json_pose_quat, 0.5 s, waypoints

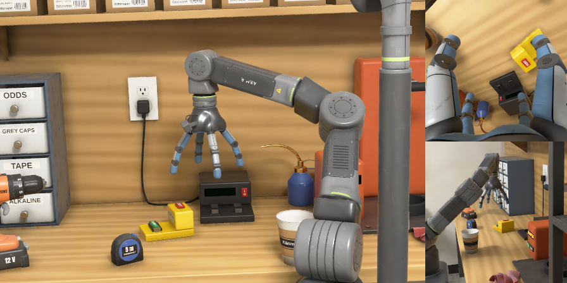R 250 -400 200, 0 0 -100, 26 -97 0, 150, tips 0 -86 147, 86 0 147, 0 86 147, -86 0 146. Camera 265 1324 611, -2 -98 -20, -100 3 -4
{"arm": {"position": [0.250, -0.400, 0.200], "rotation": [0.001, -0.991, -0.131, 0.001], "gripper": 0.150, "thumb": [0.000, -0.086, 0.147], "index": [0.086, 0.000, 0.147], "middle": [0.000, 0.086, 0.147], "ring": [-0.086, 0.000, 0.146]}}

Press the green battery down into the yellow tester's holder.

{"done": true}
